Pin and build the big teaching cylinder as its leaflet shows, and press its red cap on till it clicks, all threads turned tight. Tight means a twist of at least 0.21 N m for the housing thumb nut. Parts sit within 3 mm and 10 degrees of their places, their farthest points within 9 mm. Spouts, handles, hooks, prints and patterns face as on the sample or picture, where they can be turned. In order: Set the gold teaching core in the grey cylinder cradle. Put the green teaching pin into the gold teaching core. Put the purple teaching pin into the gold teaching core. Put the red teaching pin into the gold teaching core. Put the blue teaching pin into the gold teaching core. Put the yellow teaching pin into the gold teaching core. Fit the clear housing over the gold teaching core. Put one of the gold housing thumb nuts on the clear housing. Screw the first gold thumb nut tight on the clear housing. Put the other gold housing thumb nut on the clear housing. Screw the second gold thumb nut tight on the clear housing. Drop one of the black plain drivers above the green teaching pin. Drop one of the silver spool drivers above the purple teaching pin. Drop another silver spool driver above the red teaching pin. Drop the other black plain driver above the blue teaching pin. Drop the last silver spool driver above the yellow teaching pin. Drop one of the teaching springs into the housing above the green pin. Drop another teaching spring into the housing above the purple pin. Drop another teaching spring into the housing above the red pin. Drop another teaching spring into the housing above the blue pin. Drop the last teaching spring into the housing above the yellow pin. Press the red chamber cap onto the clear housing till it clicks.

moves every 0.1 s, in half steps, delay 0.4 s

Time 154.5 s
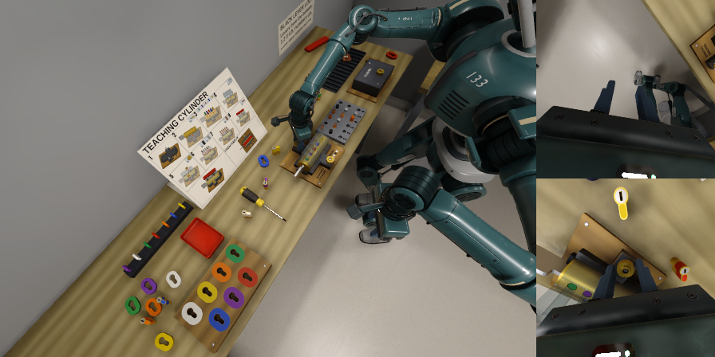C562 R516697392500600500463500593035e563616444 L555653295499600500507500600037e613617251

R500502502502388502500
R500502502502390502500
R500502502500390500500
R500502500500388500500e500502502
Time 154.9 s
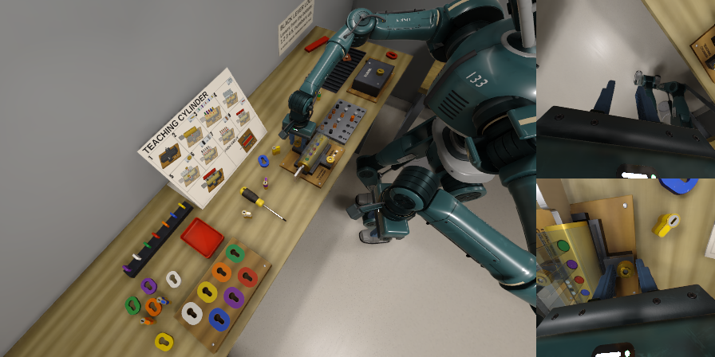C562 R515697392500600500408500539035e563619445 L555653295500600500507500600037e613617251

R500502502502388502500
R498502502502390502500
R498502500500394502500
R498502502500426500500
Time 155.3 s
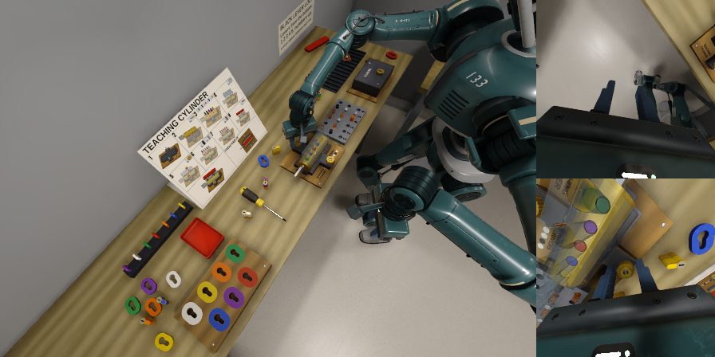C562 R515697392500600500408500462035e563620446 L555653295500600500507500600037e613617251

R498502502500466500465
hold
hold
hold
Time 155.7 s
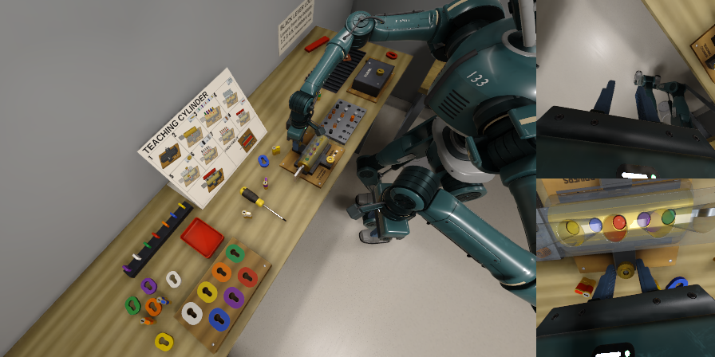C562 R516697392500600500454500411035e563621446 L555653295499600500507500600037e613617251

R500502500500504500500
R500502500500536500500
R500502500500576500500
R500502500500598500500
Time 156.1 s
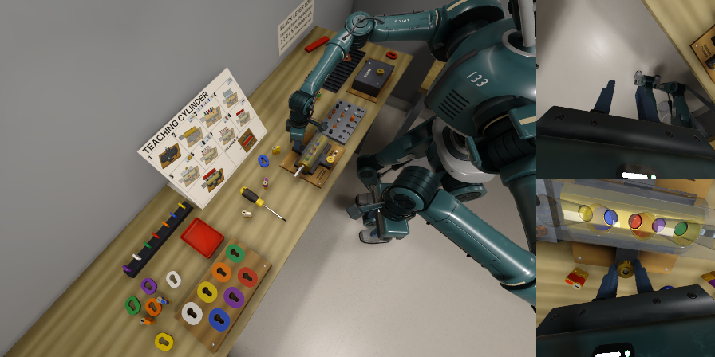C562 R515697392500600500477500403027e563621446 L555653295500600500507500600037e613617251

R500502500498604500500
R500502500498606500500e500490498 Le500500502
R500502500498606500500
R500502500498606500500
